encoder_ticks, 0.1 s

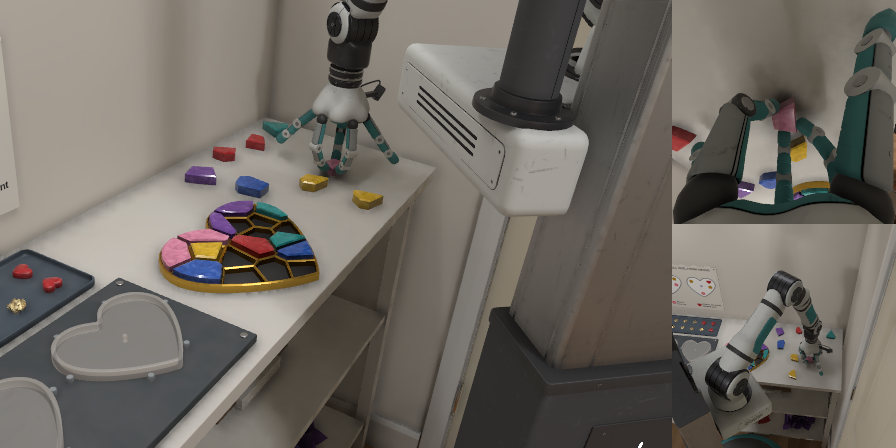R joints -18 53 103 0 23 -138, 538 161 27, 0 0 -100, -92 40 0, 30, tips 0 -22 147, 108 -35 134, 14 19 147, -14 19 147, -109 -36 132. Torso joints 789. Base. Camera -563 519 535, 83 -29 -48, -26 -96 12
1838,2655,3224,2050,2311,477,30,0,-22,147,108,-35,134,14,19,147,-14,19,147,-109,-36,132,789,0,0,2048

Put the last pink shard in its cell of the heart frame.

1824,2620,3250,2049,2322,547,15,0,-16,145,106,-34,135,12,16,145,-11,14,145,-104,-34,136,789,0,0,2048
